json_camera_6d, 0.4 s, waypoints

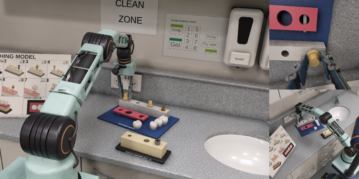R -43 23 1458, 2 85 53, -97 -11 22, 31. Base. Camera 639, 4 -93 -37
{"arm": {"position": [-0.043, 0.023, 1.458], "rotation": [-0.245, 0.516, -0.820, -0.969, -0.112, 0.219], "gripper": 0.031}, "base": [0.000, 0.000, 0.000]}

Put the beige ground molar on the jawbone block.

{"arm": {"position": [-0.040, -0.013, 1.436], "rotation": [-0.229, 0.520, -0.823, -0.973, -0.106, 0.204], "gripper": 0.000}, "base": [0.000, 0.000, 0.000]}
